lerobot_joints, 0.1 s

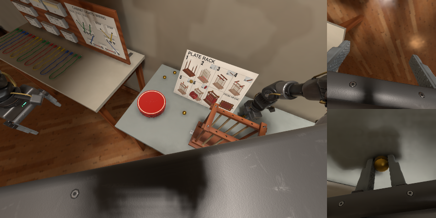R joints 62 60 -122 68 -32 5 24, 381 -600 794, 0 0 -100, -99 15 0, 24. L joints 119 58 -123 129 -75 6 -143, 402 381 1132, 0 0 -100, -87 50 0, 110. Torso joints 899. Base. Head -11 61. Camera 114 -12 1576, 47 -9 -88, -18 -98 0
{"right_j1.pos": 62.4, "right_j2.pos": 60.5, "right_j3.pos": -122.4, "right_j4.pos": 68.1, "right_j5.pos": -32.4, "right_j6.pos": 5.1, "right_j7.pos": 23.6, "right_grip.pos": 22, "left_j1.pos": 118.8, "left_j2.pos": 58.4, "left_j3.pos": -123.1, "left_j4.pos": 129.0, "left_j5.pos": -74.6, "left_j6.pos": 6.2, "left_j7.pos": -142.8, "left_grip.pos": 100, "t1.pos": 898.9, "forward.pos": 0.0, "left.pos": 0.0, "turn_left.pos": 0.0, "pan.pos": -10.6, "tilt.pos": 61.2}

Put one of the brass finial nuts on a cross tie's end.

{"right_j1.pos": 63.1, "right_j2.pos": 61.1, "right_j3.pos": -122.4, "right_j4.pos": 69.1, "right_j5.pos": -33.0, "right_j6.pos": 4.8, "right_j7.pos": 23.5, "right_grip.pos": 0, "left_j1.pos": 118.8, "left_j2.pos": 58.4, "left_j3.pos": -123.1, "left_j4.pos": 129.0, "left_j5.pos": -74.6, "left_j6.pos": 6.2, "left_j7.pos": -142.8, "left_grip.pos": 100, "t1.pos": 899.1, "forward.pos": 0.1, "left.pos": 0.0, "turn_left.pos": 0.0, "pan.pos": -10.6, "tilt.pos": 61.2}
